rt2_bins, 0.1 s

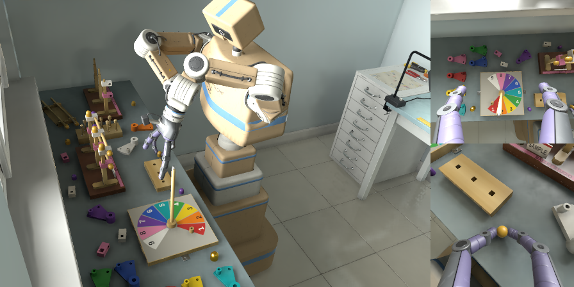R 343 -9 23, 43 35 -83, 63 -78 0, 15, tips 0 -16 146, 0 15 146. L 498 378 313, 37 0 -93, 0 -100 0, 126, tips 0 75 146, 0 -74 147. Base. Camera 789 1264 1051, -40 -71 -58, -90 43 9

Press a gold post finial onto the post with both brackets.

0 130 121 138 127 130 121 254 128 127 128 128 129 128 128 128 128 128 128 128 0 128 128 128 128 128 128 128 128 128
